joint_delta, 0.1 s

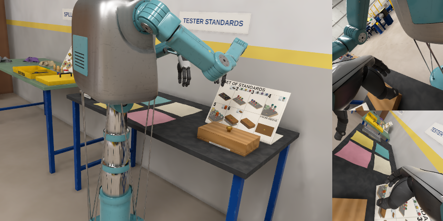R joints 51 24 -36 78 70 -82 -42, 522 -132 295, 0 0 -100, 30 95 0, 49, tips 15 15 125, 21 79 126, 4 80 126. L joints 49 9 -59 101 70 -84 -33, 320 -69 292, 0 0 -100, 30 96 0, 50, tips 15 -14 124, 21 -79 125, 4 -79 126. Torso joints 529. Base. Camera -514 -1075 548, 57 77 -30, 81 -58 8

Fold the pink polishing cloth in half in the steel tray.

R501497498504496500507501t500500500i500500500m500500500 L498507503508502499500501t500500500i500500500m500500500 B499505511
